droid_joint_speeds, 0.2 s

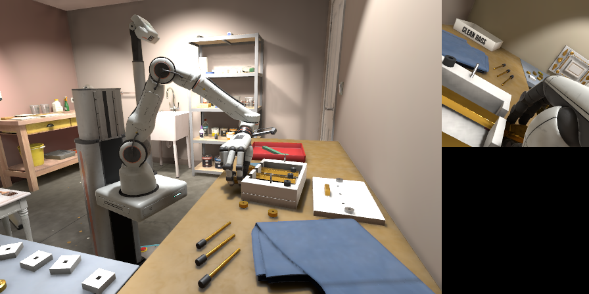R joints -39 17 109 -82 108 107, 512 112 40, 13 -31 -94, 9 -94 33, 33, tips 23 48 175, 33 94 177, 6 111 179, -14 50 146, -26 48 88. Torso joints 375. Base. Camera 931 -649 385, -54 81 -24, 84 55 -2

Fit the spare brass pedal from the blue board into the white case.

[0.00, 0.04, -0.02, -0.01, 0.02, -0.04, 0.61, 0.004, -0.040, 0.001, 0.000, 0.000, 0.000, -0.001, -0.017, -0.009, 0.000, 0.000, 0.000, 0.000, 0.000, 0.000, -0.001, 0.000, -0.001, 0.00]
